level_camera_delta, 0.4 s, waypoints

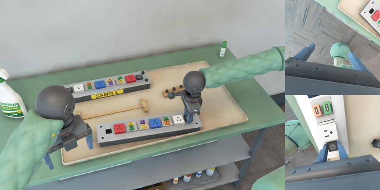R 208 941 818, 0 100 0, -19 0 98, 31. L -199 691 459, 0 100 0, 83 0 55, 110. Camera 1004, 1 70 71, 100 -1 0

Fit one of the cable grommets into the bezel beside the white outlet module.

R500502500500500500515 L500500499500500500500
